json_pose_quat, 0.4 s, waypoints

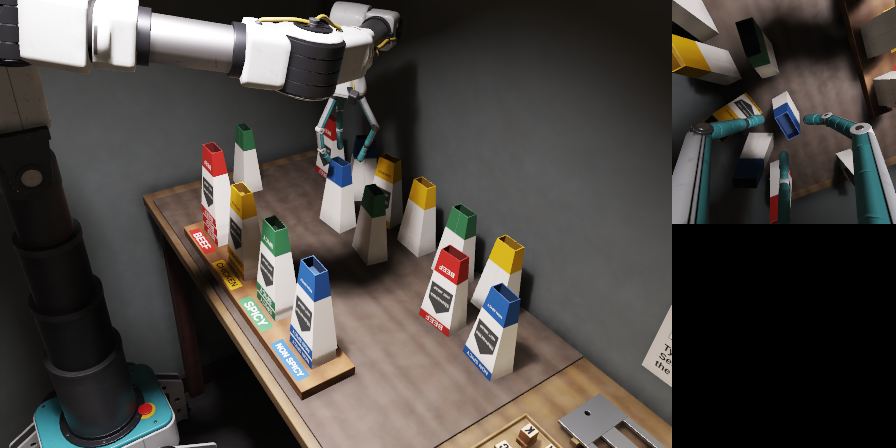R 628 -87 994, 0 1 -100, -58 81 1, 68, tips 0 -41 200, 35 20 200, -35 20 200. Base. Camera -37 -1039 1616, 46 67 -58, 84 -55 3
{"arm": {"position": [0.628, -0.087, 0.994], "rotation": [0.000, 0.305, -0.952, -0.003], "gripper": 0.068, "thumb": [0.000, -0.041, 0.200], "index": [0.035, 0.020, 0.200], "middle": [-0.035, 0.020, 0.200]}, "base": [0.000, 0.000, 0.000]}

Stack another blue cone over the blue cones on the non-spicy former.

{"arm": {"position": [0.627, -0.088, 0.956], "rotation": [0.002, 0.305, -0.952, 0.001], "gripper": 0.037, "thumb": [0.000, -0.023, 0.200], "index": [0.020, 0.012, 0.200], "middle": [-0.019, 0.012, 0.200]}}
